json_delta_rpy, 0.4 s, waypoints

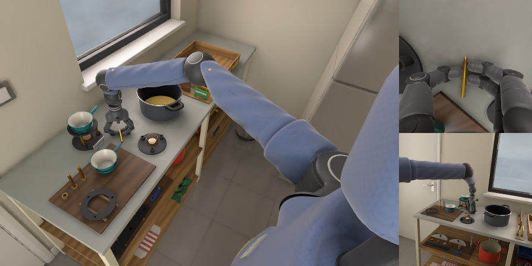R 984 -334 862, 1 0 -100, -54 -84 0, 7, tips 0 -17 159, 15 13 160, -15 13 160. Base. Camera 178 181 1825, 36 -59 -72, -80 -59 8

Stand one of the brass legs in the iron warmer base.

{"arm": {"position": {"x": -0.7, "y": -0.7, "z": 6.0}, "grip": 0.00, "thumb": {"thumb_x": 0.0, "thumb_y": 10.3, "thumb_z": -6.5}, "index": {"index_x": 0.0, "index_y": -7.9, "index_z": -4.6}, "middle": {"middle_x": 0.0, "middle_y": -7.5, "middle_z": -4.9}}}
